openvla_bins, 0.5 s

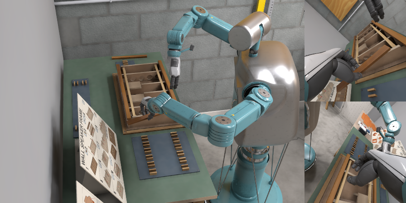R 105 -87 1806, -5 68 73, -7 72 -69, 29, tips 15 25 125, 21 69 125, 4 69 125. L -21 62 1693, -12 67 73, 47 68 -56, 14, tips 15 -32 125, 22 -60 125, 4 -61 125. Base. Camera 1197, 1 -79 -61

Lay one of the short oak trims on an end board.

112 179 70 138 93 103 76 128 128 128 128 128 128 128 128 128 143 94 151 131 171 173 1 128 128 128 128 128 128 128 128 128 128 128 128
